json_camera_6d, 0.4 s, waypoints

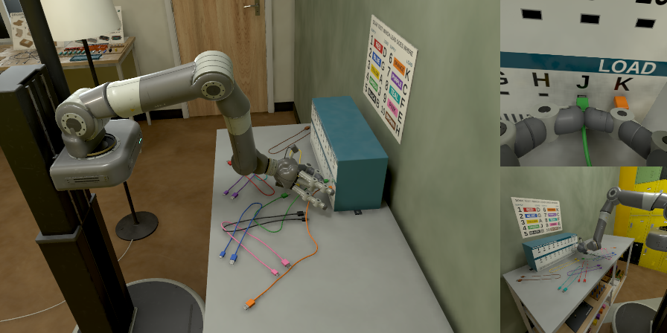R 252 50 1381, 95 25 16, 0 53 -85, 0, tips 0 -12 158, 30 110 168, 0 9 161, -30 110 168. Base. Camera 893, -5 -83 -55
{"arm": {"position": [0.252, 0.050, 1.381], "rotation": [0.299, -0.811, -0.504, 0.005, 0.529, -0.849], "gripper": 0.000, "thumb": [0.000, -0.012, 0.158], "index": [0.030, 0.110, 0.168], "middle": [0.000, 0.009, 0.161], "ring": [-0.030, 0.110, 0.168]}, "base": [0.000, 0.000, 0.000]}

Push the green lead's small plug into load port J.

{"arm": {"position": [0.264, 0.048, 1.379], "rotation": [0.295, -0.812, -0.504, 0.005, 0.528, -0.849], "gripper": 0.000, "thumb": [0.000, -0.008, 0.157], "index": [0.030, 0.109, 0.169], "middle": [0.000, 0.003, 0.159], "ring": [-0.030, 0.109, 0.169]}, "base": [0.000, 0.000, 0.000]}
